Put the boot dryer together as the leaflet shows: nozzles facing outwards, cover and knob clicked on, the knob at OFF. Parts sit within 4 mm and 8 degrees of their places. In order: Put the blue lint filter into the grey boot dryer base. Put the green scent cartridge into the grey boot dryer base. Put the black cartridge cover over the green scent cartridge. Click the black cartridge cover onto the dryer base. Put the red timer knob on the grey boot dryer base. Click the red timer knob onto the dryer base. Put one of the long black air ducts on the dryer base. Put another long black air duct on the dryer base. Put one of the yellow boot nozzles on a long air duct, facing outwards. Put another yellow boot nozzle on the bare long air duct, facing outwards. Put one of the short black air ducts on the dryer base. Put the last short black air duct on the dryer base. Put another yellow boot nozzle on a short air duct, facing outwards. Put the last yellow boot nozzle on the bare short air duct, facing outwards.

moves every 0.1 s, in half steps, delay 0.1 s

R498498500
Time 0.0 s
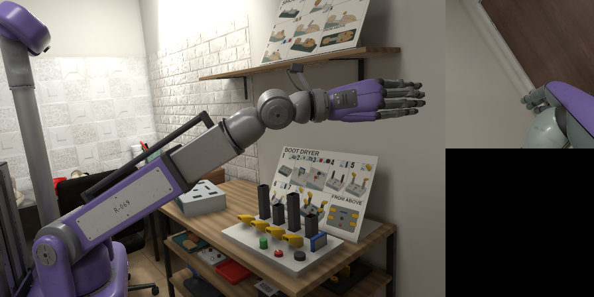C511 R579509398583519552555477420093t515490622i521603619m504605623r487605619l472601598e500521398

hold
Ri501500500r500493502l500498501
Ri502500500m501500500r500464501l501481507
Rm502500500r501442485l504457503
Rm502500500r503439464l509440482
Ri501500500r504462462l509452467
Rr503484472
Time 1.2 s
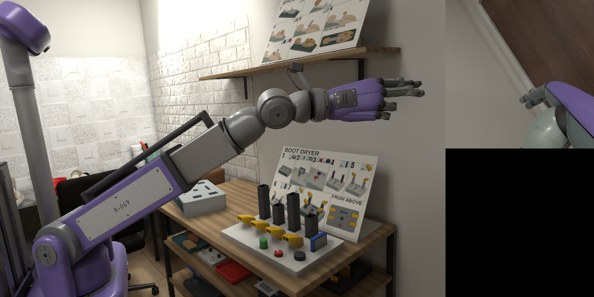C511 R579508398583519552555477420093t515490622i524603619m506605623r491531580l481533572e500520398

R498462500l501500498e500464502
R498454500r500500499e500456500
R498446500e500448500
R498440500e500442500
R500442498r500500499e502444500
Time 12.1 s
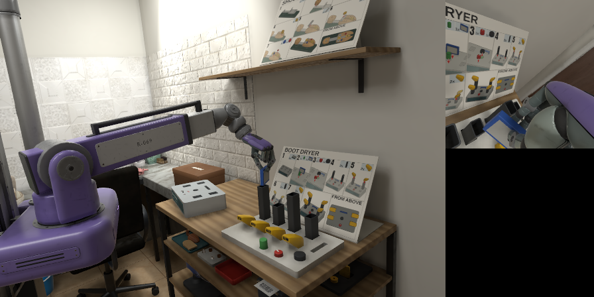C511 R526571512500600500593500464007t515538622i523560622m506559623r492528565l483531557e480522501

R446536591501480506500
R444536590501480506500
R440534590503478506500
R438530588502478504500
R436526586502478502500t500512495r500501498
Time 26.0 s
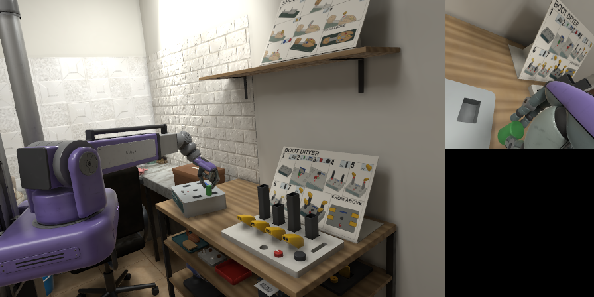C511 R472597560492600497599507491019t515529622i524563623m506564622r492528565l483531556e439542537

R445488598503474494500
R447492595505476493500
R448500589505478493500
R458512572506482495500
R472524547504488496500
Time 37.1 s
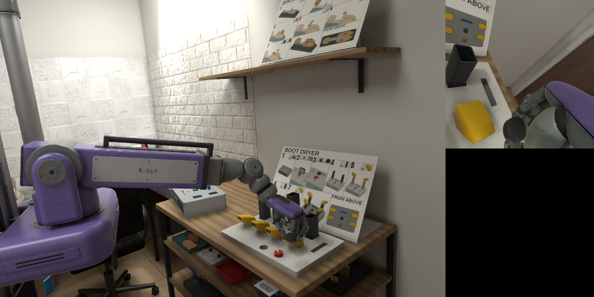C511 R536606457499600496594499465028t516526622i524569623m506570623r492528565l483531557e485550458

R463486604500488504500
R466494608502488504500
R464496608505490506500
R460500606505490506500
R457500602502490504500
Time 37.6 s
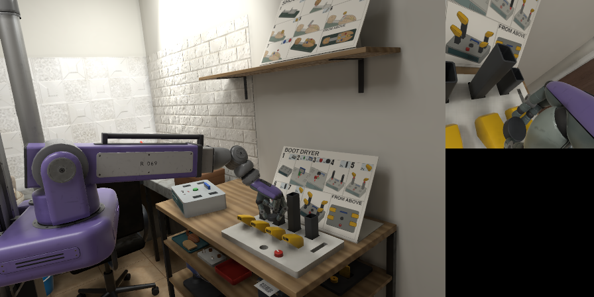C511 R527603484496600496597503475028t516526622i524569623m506570623r492529564l483531556e479548478

R455502601502490504500t502512496r500500498
R453502601502490504500
R449502599502490504500
R445502600502488504500
R443502596502488504500
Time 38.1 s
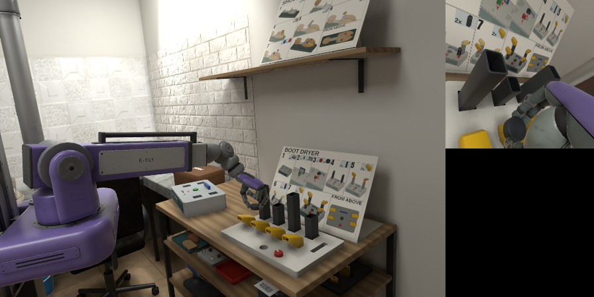C511 R514603511494600497598505483028t516527621i524569623m506570623r492529564l483531556e470548498

R440500594504488504500
R438498592502488504500
R436498590502488504500
R434498590502486502500
R434496588502486502500
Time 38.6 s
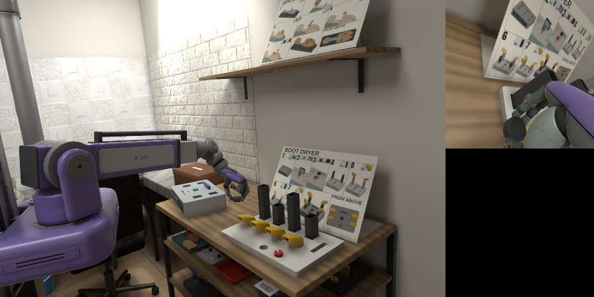C511 R498604535492600497600507494028t516527621i524569623m506570623r492529564l483531556e459548516

R432492589502486500500
R434492588502486500500
R432492589502486500500
R434490588504488498500
R432488589504488498500
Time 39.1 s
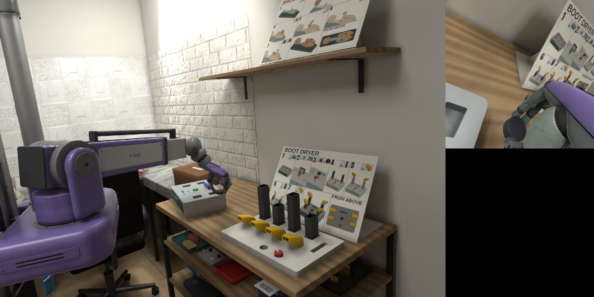C511 R481602559494600496600507507028t516527621i524569623m506570623r492529564l483531556e445547534

R432490587504488496500
R430492587504490496500
R429492583504490496500
R431498579506492497500
R436508570506492497500
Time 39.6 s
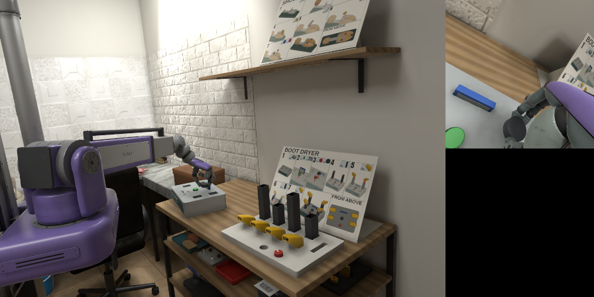C511 R463600582498600498599502516028t516527621i524569623m506570623r492529564l483531556e429547552

R454520548504494498500
R473526529
R487518511
R496506502
hold
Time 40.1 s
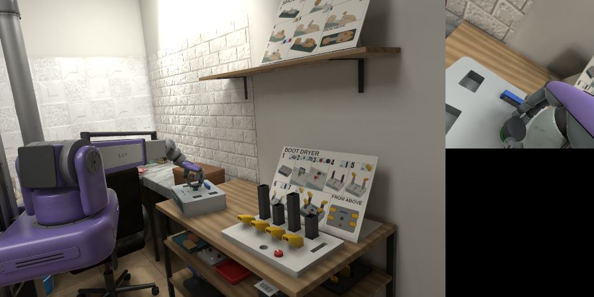C511 R454605592500600500598500519028t516527621i524569623m506570623r492529564l483531556e423551558

Rt502511497m500494498
hold
hold
hold
R502496496
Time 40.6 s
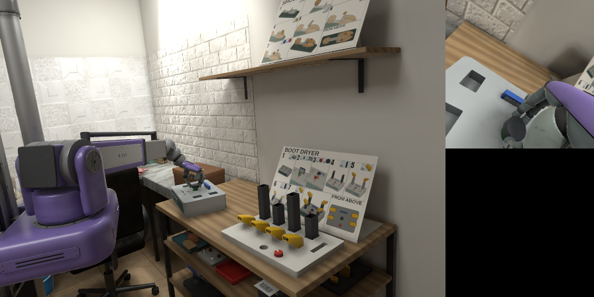C511 R454605592500600500598500519028t517526621i524569623m506569623r492529564l483531556e423551558

hold
R502498498
hold
hold
R498502498498500496500
R496506498495498494500
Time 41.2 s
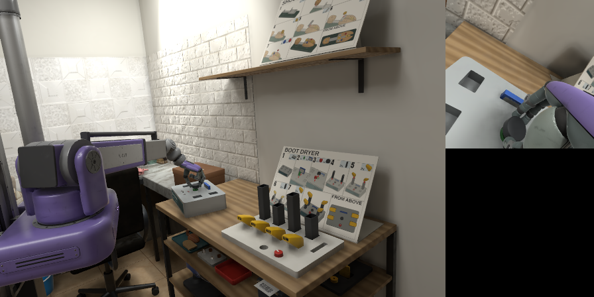C511 R454605592500600500598500519028t517526621i524569623m506569623r492529564l483531556e423551558

R496512498496498496500t500511497
R500516498498500498500
hold
hold
R500498498
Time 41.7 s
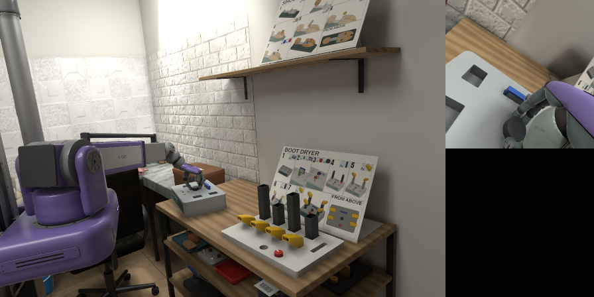C511 R454608592502600498598498520028t517526621i524569623m506569623r492529564l483531556e422554559

hold
Rt500509498i499495500m500496499r500500499
Rt500503500i500498500m500499500
Rt500499500i500500499m500501500r499500500l499500500
Ri500501500r499500500l500500499
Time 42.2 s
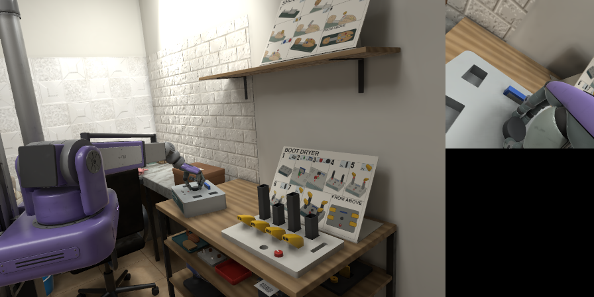C511 R454608592502600498598498520030t517525622i524570623m506570623r492529564l483531556e422554559

Ri500501500m500501500r500500499l501500500
Rt500499500i500501500m500501500r501500500l501500500
Rt500497500i500503500m500503500r500500501l500500501
Rt500493500i500506500m500506500r500500503l500500505
Rt499494500r499501506l500500508
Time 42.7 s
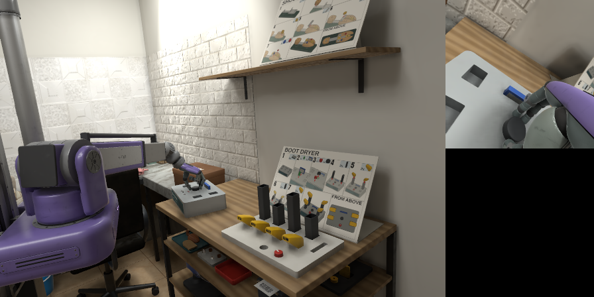C511 R454608592502600498598498520037t517522622i524574623m506574623r492529566l482531557e422554559

Rr500501505l500499508
Rl500501506
Rr500501503l500501503
Rr500501503l500501502
Rr499501503l500501503
Rr499501503
Rr500501503l500501502
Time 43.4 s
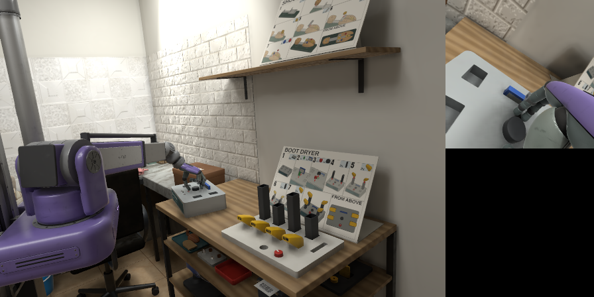C511 R454608592502600498598498520045t516517622i524577623m506577623r491531576l482532567e422554559

R500496498l500501502
R500484498r500500502l500500502
R498470498l500500503
R482472496
R465482493
R465496491
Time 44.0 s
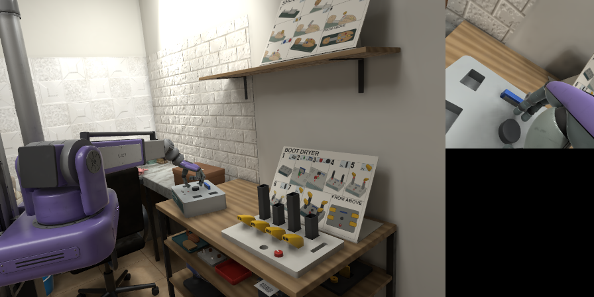C511 R451604591502600498598498520045t516517622i524577623m506577623r491531578l482532570e419550558

R475506494
R487512495
R496514498
R500514498
R500518498500500500500
